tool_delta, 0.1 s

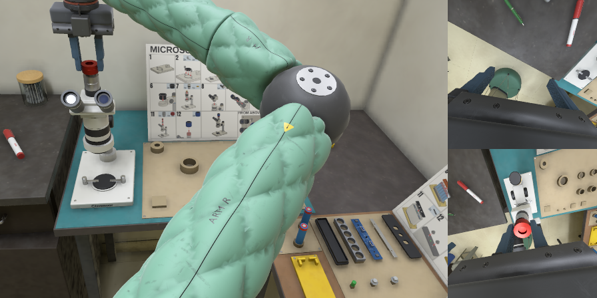R -255 337 729, 0 100 3, 99 0 17, 32. L -581 425 594, 0 100 0, 90 0 44, 110. Camera 680, 6 59 81, 100 -10 0

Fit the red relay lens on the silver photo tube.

R499499504500500500490 L500500500
